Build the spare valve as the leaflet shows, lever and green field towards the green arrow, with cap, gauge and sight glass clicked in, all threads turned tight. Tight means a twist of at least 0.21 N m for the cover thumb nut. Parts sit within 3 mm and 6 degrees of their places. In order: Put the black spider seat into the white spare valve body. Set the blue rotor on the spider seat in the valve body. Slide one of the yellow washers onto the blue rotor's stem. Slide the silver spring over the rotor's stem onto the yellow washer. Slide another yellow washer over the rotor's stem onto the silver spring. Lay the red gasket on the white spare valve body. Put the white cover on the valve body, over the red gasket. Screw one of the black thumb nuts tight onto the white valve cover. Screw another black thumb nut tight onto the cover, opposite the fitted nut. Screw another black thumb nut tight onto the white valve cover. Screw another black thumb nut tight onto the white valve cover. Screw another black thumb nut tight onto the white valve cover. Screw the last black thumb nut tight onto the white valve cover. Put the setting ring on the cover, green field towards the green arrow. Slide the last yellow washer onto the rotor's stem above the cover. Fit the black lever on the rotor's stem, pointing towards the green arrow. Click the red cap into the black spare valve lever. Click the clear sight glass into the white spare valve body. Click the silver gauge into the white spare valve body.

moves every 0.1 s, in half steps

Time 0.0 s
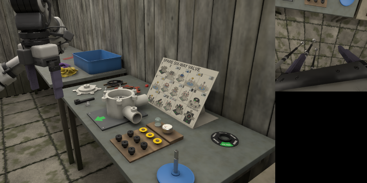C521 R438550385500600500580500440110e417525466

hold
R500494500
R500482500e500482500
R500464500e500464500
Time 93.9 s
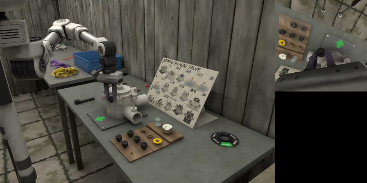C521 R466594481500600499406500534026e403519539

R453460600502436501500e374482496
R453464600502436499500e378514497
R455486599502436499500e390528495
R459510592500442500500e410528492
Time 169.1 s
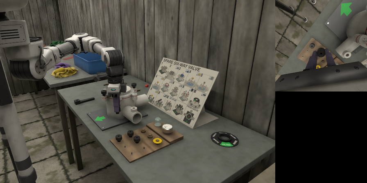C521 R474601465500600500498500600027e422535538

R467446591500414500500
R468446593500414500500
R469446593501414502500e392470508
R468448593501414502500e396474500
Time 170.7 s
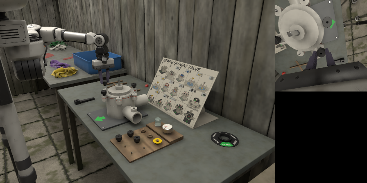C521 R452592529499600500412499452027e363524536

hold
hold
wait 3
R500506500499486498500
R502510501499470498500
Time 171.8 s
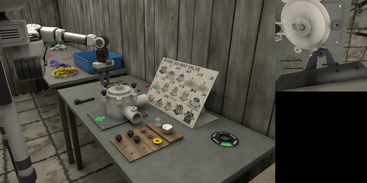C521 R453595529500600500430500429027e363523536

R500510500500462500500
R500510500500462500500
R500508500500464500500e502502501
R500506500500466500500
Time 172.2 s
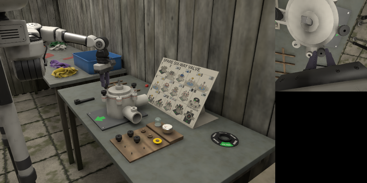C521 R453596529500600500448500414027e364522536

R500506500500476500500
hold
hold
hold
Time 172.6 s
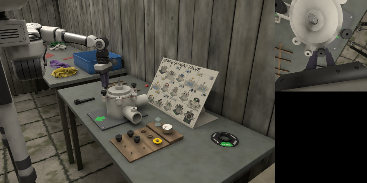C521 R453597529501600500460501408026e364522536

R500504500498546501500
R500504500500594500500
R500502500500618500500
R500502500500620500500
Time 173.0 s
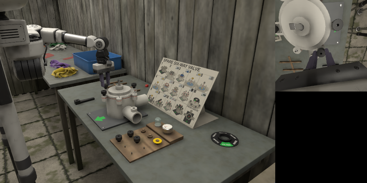C521 R453597529500600500421500439026e363525536

R500502500500622500500
R498502501500622500500e495530506
R498502501500622500500
R498502501500620500500
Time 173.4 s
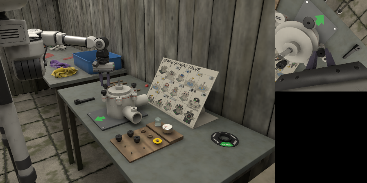C521 R453597529500600500402500518026e363530537

R500502500500620500500
R500502500502620499500
R500502500499622498500
R500502500499622498500
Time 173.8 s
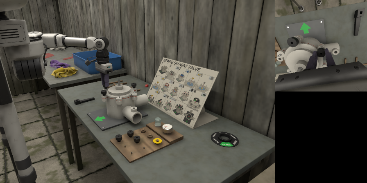C521 R453597529500600500447500585026e363533538

R500502500500620500500
R501502502500620500500
R501502502500620500500e497524503
R501502502500620500500
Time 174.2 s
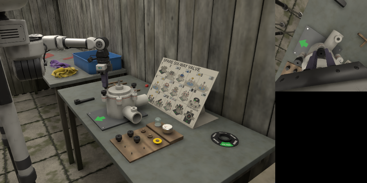C521 R453597529500600500528500596026e363537538

R500502500500620500500
R500502500501620498500
R500502500499620498500
R500502500500620500500
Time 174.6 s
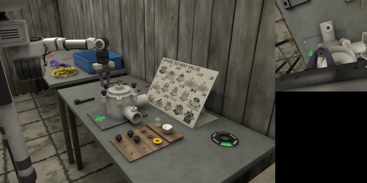C521 R453597529500600500590500544026e363540539

R500502500500620500500
R500502500500620500500
R500502500499618498500
R500502500499618498500
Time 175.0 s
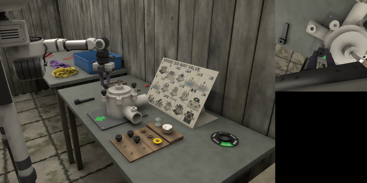C521 R453597529500600500593500463026e363542539

R500502500499620498500
R500502500500620500510
R500500500500618500508
R500500500499604498500
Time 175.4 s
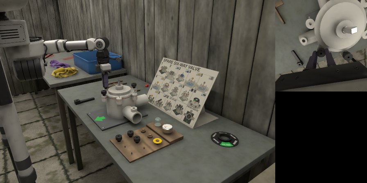C521 R453597529500600500535500406034e363544539

R500500500499526498500e496510499
R500500500500440500500
R500500500500392500500
R500500500500382500500
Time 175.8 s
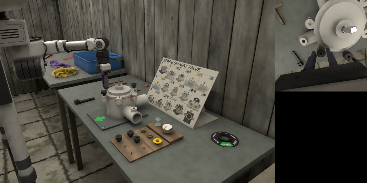C521 R453597529500600500551500414034e363544539

R498500501500382500500
R500500500500380500500e500496500
R500500500498380501500
R500500500498382501500
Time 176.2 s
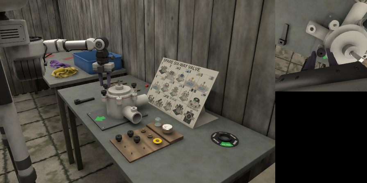C521 R452597529501600500596500471034e363542539

R500500500500382500500
R500500500500380500500
R500500500500380500500
R500500500498382501500
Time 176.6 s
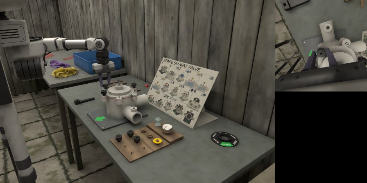C521 R452597529500600500580500560034e363539538

R500500500498382501500e498490499
R500500500500380500500
R500500500500380500500
R500500500500382500500
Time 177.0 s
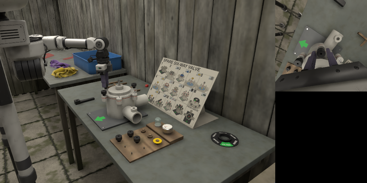C521 R453597529500600500509500600034e363536538

R500500500500382500500e504490499
R500500500500382500500
R502500499500380500500
R500500500500380500500
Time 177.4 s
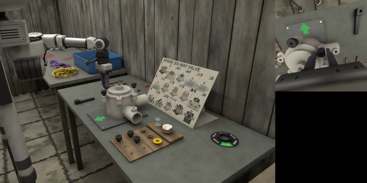C521 R453597529500600500432500574034e363533538

R500500500498382501500
R500500500498382501500
R500500500500380500500e501484498
R500500500500380500500
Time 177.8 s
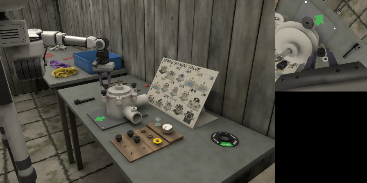C521 R453597529500600500400500499034e363529537

R500500500500382500500
R500500500500382500482
R499500498500382500500
R500500500498388501500
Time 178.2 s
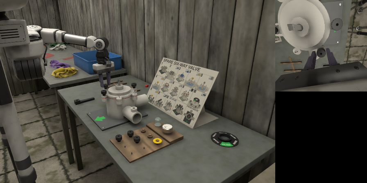C521 R452597529501600500433501426034e363524536

R500500500498426501500
R500500500
hold
hold
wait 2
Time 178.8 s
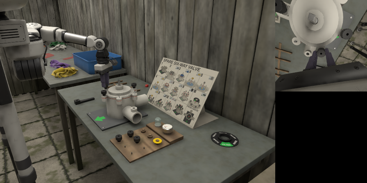C521 R453597529501600500461500408027e364522536

R500500500500546500500e501518504
R500500500500592500500
R500500500500616500500
R500500500500618500500
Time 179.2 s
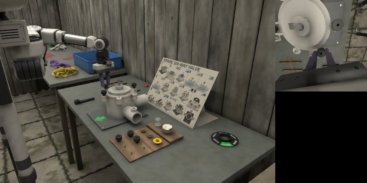C521 R453597529500600500421500439027e363526536

R500500500500620500500
R500500500500620500500
R500500500502620499500
R500500500502620499500e499526504
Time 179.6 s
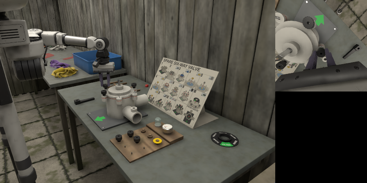C521 R453597529500600500400500508027e363530537

R500500500500618500500
R500500500500618500500
R500500500499620498500
R500500500499620498500
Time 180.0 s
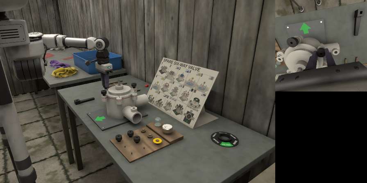C521 R453597529500600500447500585027e363534538

R500498500500618500500
R500498500499618498500
R500498500499620498500
R500498500500620500500
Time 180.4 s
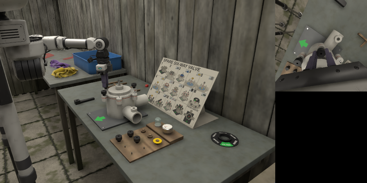C521 R453597529500600500528500596027e363537538

R500498500500620500500
R500498500500618500500
R500498500500618500500
R500498500499620498500e498518501
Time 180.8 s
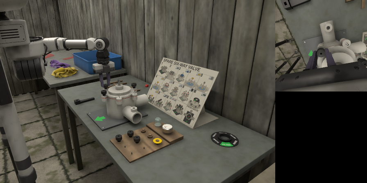C521 R453597529500600500590500544027e363540539

R500498500499620498500
R500498500499618498500
R500498500501618498500
R500498500501620498500
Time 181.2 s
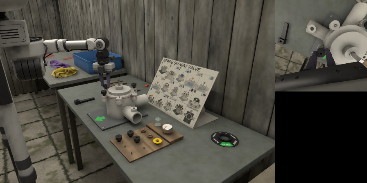C521 R453597529500600500593500463027e363542539

R500498500499620498500
R500498500499620498510
R500498500499618498507
R500498500499604498500
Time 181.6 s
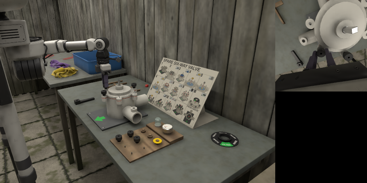C521 R453597529500600500535500406027e363544539

R500498500499526498500e496510499
R498500501500440500500
R500500500500392500500
R500500500500382500500
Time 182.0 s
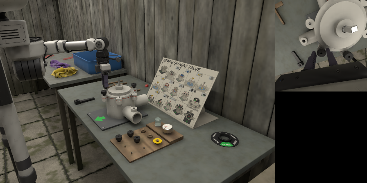C521 R453597529500600500551500414034e363544539

R500500500498382501500
R500500500498380501500e500496500
R500500500500380500500
R500500500500382500500
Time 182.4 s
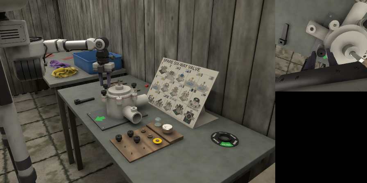C521 R453597529500600500598500481034e363542539

R500500500500382500500
R500500500500380500500
R500500500500380500500
R500500500500382500500e502492499
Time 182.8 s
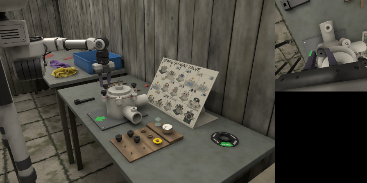C521 R452597529500600500586500551034e363539539

R500500500498382501500
R499500498498382501500
R500500500500380500500
R500500500500380500500
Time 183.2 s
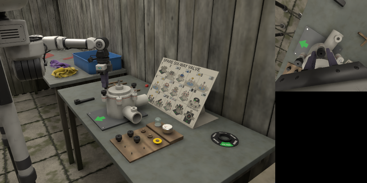C521 R452597529500600500520501598034e363537538

R500500500500382500500e499488498
R500500500500382500500
R502500499500382500500
R500500500500380500500
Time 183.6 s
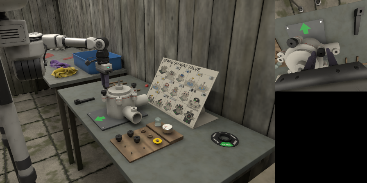C521 R453597529500600500433500574034e363533538

R500500500500380500500
R500500500500380500500e501486498
R500500500500382500500
R500500500498382501500
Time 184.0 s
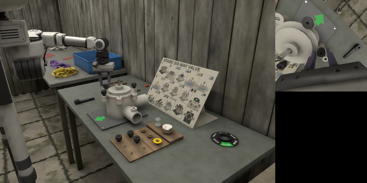C521 R453597529500600500400500499034e363530537

R500500500498382501500
R500498500500380500482
R500500500500380500500e503478495
R500500500500388500500
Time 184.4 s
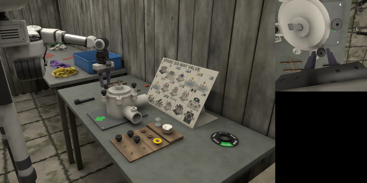C521 R453597529501600500434500425034e363525536

R500500500498428501500
hold
R500500500500496500500
hold
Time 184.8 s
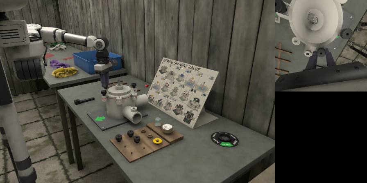C521 R452597529501600500460500408027e363523536

hold
hold
R500500500500546500500
R500500500500592500500
R500500500500616500500
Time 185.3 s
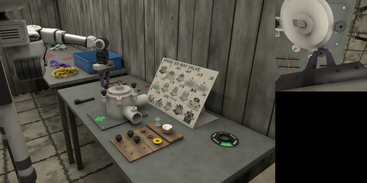C521 R452597529500600500428500431027e363525536

R500500500500618500500
R500500500502620499500e495528506
R500498500502620499500
R500498500502620499500
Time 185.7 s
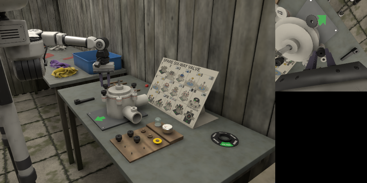C521 R453597529500600500400500508027e363530537

R500498500499618498500
R500498500499618498500
R500498500499620498500
R500498500499620498500
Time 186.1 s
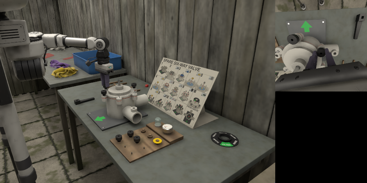C521 R453597529500600500431500572027e363533538

R500498500499618498500
R500498500499618498500
R500498500499620498500
R500498500499620498500e494524502
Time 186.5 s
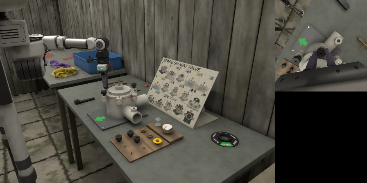C521 R453597529500600500518500598027e363536538

R498498501499618498500
R498498501499618498500
R498498501500620500500
R500498500500620500500
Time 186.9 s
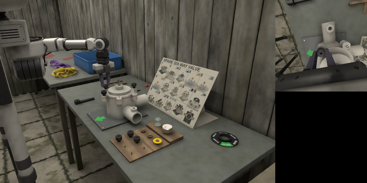C521 R453597529501600500579500561027e363540539

R500498500502618499500
R500498500502618499500
R500498500502620499500
R501498502502620499500
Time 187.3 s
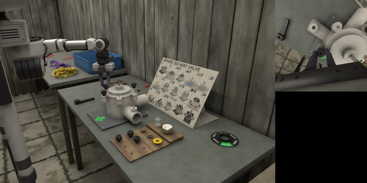C521 R453597529500600500596500472027e363542539

R501498502501620498500e500518500
R501498502499618498500
R500498500499618498510
R500498500499620498507
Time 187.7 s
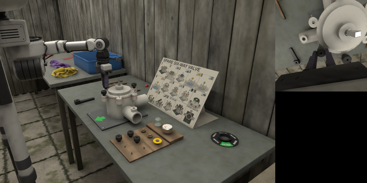C521 R453597529500600500544500410027e363545539

R500498500501604498500
R500498500499526498500
R500500500500440500500
R500500500500392500500
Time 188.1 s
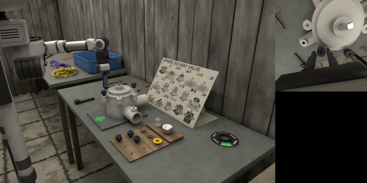C521 R453597529500600500533500406034e363545539

R500500500500382500500
R500500500498382501500e500496500
R500500500498380501500
R500500500500380500500
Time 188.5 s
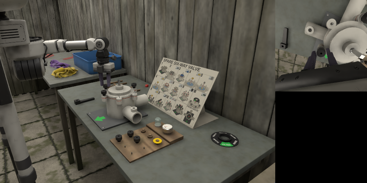C521 R453597529500600500596500471034e363543539

R500500500500382500500
R500500500500382500500
R500500500500382500500e502494499
R500500500500380500500
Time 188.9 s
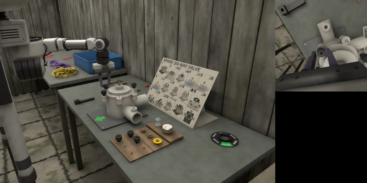C521 R453597529500600500586500551034e363540539

R500500500500380500500
R500500500500380500500
R500500500500382500500
R500500500498382501500
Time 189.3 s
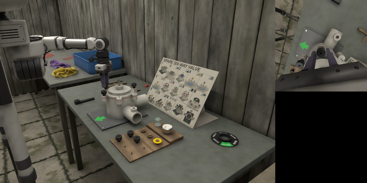C521 R453597529500600500520500598034e363537538

R500500500498382501500e496494499
R500500500500380500500
R500500500500380500500
R500500500500382500500
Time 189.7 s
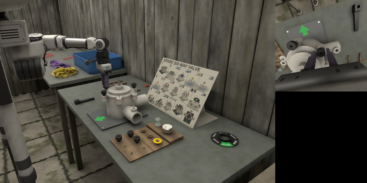C521 R453597529500600499440501580034e363535538

R500500500500382500500
R500500500500382500500
R499500498500380500500e501484498
R499500498500380500500
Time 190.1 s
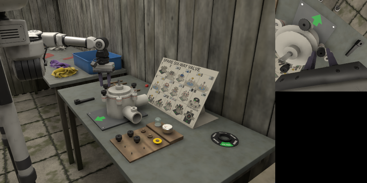C521 R453597529501600500400501510034e363531537

R500500500500382500500
R501500502498382501500
R500500500498382501482
R500500500500380500500e503478495
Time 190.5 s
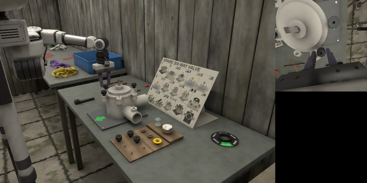C521 R452597529501600500419500441034e363526537

R500500500500388500500
R500498500500428500500
R500498500498470501500
hold
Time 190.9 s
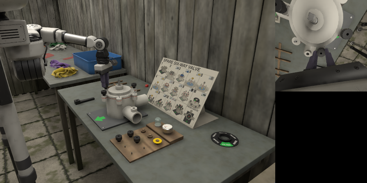C521 R453597529501600500461500408025e363523536

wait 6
R500496500500500500500
hold
hold
R500496500500546500500
R500496500500594500500
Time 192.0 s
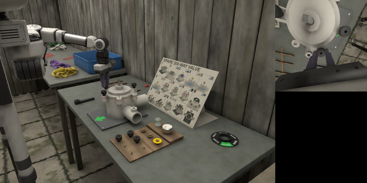C521 R453597529500600500443500418025e363524536

R500496500500618500500
R500496500500618500500
R500496500502618499500e497528505
R500496500502620499500
